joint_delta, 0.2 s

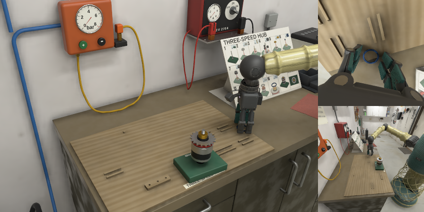R joints 148 75 24 119 -83 -77 0, 581 -482 28, 0 -1 -100, 57 -82 0, 57. Torso joints 591. Camera 251 450 654, 53 -68 -51, -78 -62 1

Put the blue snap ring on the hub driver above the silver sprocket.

R497500498500498504500500
